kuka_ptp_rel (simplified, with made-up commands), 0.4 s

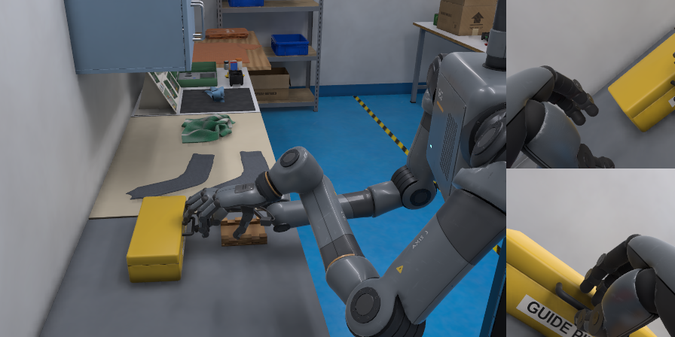R joints 4 7 -15 83 -24 -4 33, 661 -152 832, 68 16 -71, 70 15 70, 17, tips 17 32 123, 25 68 126, 6 61 125, -14 62 121. L joints 32 25 -60 111 -13 -88 76, 551 5 924, 30 3 -95, -95 -11 -30, 50, tips 17 -13 123, 27 -80 125, 6 -80 124, -16 -80 121. Torso joints 667. Base. Camera 351 889 1495, 13 -89 -43, -99 -14 -1

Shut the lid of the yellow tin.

R: PTP_REL {A1 -0.11, A2 -1.04, A3 0.82, A4 -0.86, A5 -0.59, A6 1.19, A7 -0.81}
R: GRIP(0.0)
R: SET_thumb({thumb_x 0.2, thumb_y 0.2, thumb_z 0.6})
R: SET_index({index_x 0.1, index_y 3.4, index_z 0.9})
R: SET_middle({middle_x 0.0, middle_y -2.0, middle_z 0.0})
R: SET_ring({ring_x 0.3, ring_y -5.4, ring_z 0.0})
L: PTP_REL {A1 0.03, A2 -0.01, A3 0.03, A4 -0.09, A5 0.07, A6 0.06, A7 -0.02}
